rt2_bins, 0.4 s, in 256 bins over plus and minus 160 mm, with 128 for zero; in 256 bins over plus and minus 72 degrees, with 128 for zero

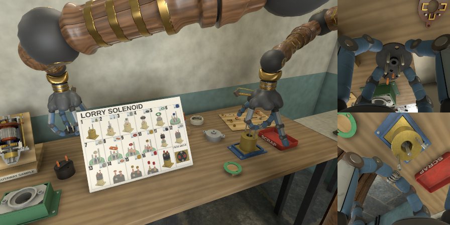R 363 -30 143, 0 0 -100, 1 -100 0, 14, tips 0 -17 163, 132 0 168, 0 17 163, -132 0 169. L 660 733 143, 0 0 -100, 51 -86 0, 65, tips 0 42 178, 41 0 178, 0 -43 179, -43 0 179. Base. Camera -191 553 569, 86 -28 -43, -32 -95 -3

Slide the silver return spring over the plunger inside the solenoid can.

0 131 128 126 128 128 128 255 128 128 128 128 128 128 128 128 128 128 128 128 128 128 128 128 128 128 190 128 128 128 128 128 128 128 128 128 128 128 128 128 128 128
